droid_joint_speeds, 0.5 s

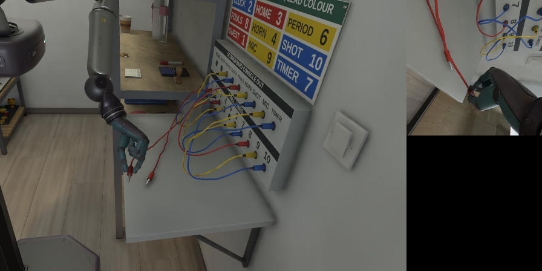R joints -44 91 -38 122 22 -31 16, 380 -155 99, -16 -64 -75, 99 -13 -9, 3, tips 15 34 124, 16 58 125, 7 45 62, -10 43 55, -22 42 50. Torso joints 947. Base. Camera 350 -807 607, 28 81 -51, 96 -25 13

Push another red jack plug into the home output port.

[-0.48, -0.47, -0.06, 0.33, -0.32, 0.10, -0.30, 1.00, 0.005, 0.022, -0.014, 0.007, -0.021, -0.016, 0.000, 0.000, 0.000, 0.000, 0.000, 0.000, 0.000, 0.000, 0.000, 0.000, 0.000, 0.000, 0.000]
